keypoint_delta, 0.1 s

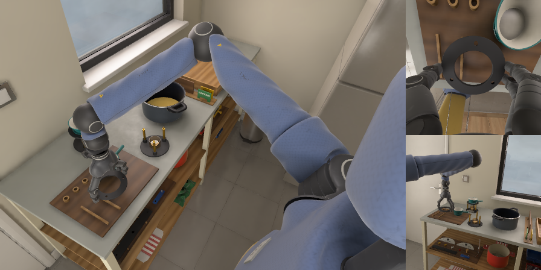R -302 867 541, -2 100 0, 43 1 90, 129, tips 0 -77 177, 15 74 179, -15 74 179. Base. Camera 1825, 6 72 69, 100 -8 0

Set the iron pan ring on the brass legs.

R518473539509502512493500488t500532502i500474502m500474502 B500500500
